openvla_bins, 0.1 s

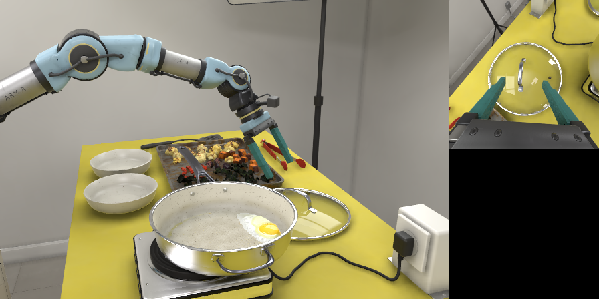R 139 41 1073, 48 87 7, -65 41 -64, 80. Camera 530, -2 -94 -33

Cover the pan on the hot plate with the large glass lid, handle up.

129 128 128 128 128 128 255
